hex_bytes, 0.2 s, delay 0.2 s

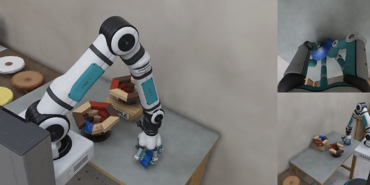R 124 1025 963, 0 100 0, 91 0 -42, 43, tips 0 -26 151, 26 -8 108, 18 25 149, -18 25 150, -25 -9 108. Base. Camera 1048, 5 58 82, 100 -8 0

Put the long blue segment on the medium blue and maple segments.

7EF7947108027FE88DD2F800808811800800800800800800800800800800800800800800800
